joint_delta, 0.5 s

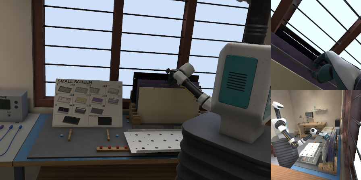R joints 23 24 96 -17 -65 39, 575 -469 1116, 39 -31 -86, 68 -53 50, 14, tips 15 32 124, 24 61 126, 6 61 125, -10 40 66, -21 39 60. Torso joints 449. Base. Camera -247 823 1433, 64 -73 -25, -74 -67 8

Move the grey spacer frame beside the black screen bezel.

R490493488493522507489t500505500i500493500m500496500r500500500l500500500 B500500500
